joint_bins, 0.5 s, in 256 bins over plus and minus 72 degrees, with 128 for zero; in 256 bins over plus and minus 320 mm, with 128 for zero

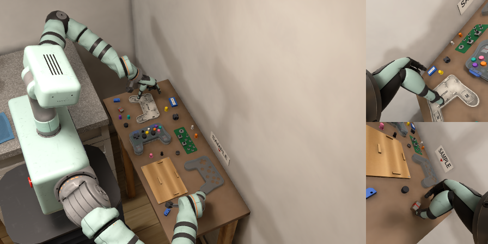R joints 30 68 -51 119 61 -52 39, 403 -219 47, -1 0 -100, 80 60 -1, 22, tips 13 15 105, 13 63 105, 5 37 63. L joints 64 86 -85 122 55 -51 85, 440 304 116, -1 0 -100, -99 10 1, 54, tips 13 6 105, 13 -85 105, 5 -36 63. Torso joints 327. Base. Camera 4 -836 1452, 29 55 -78, 90 -43 3

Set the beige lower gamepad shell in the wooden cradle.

128 128 128 128 128 128 128 71 128 128 128 128 128 128 128 128 128 111 116 129 115 105 135 135 172 128 128 128 128 128 128 128 128 128 128 128 128 128
